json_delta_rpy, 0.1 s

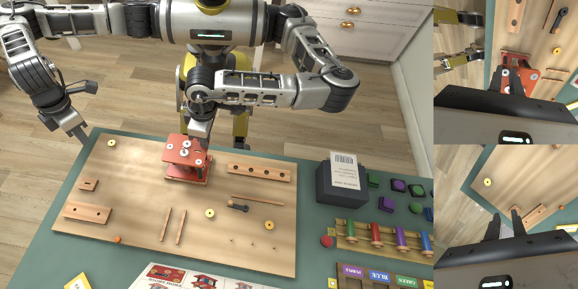R 402 -322 185, 0 0 -100, 64 77 0, 24. L 367 0 144, 0 1 -100, 99 -17 0, 16. Base. Camera 758 60 742, -53 -4 -84, -7 100 0

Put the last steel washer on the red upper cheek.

{"left": {"position": {"x": -0.1, "y": 0.1, "z": -0.3}, "grip": 0.28}}
